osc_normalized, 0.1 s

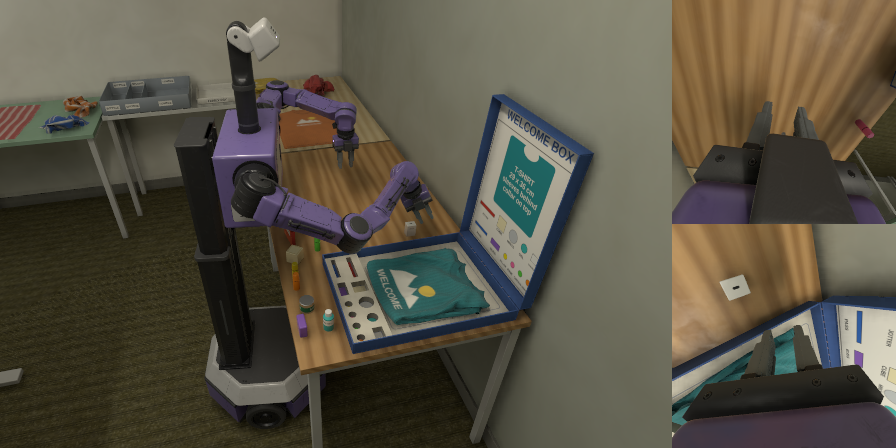R 627 5 131, 45 6 -89, 89 2 46, 28. L 371 321 182, 0 0 -100, -99 -16 0, 33. Base. Camera 212 -1259 1056, 6 80 -59, 100 -8 0

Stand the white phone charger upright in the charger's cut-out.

[-0.005, 0.012, -0.010, 0.026, 0.012, -0.075, 0.40, 0.000, 0.000, 0.000, 0.000, 0.000, 0.000, 0.29, 0.000, 0.000, 0.000]
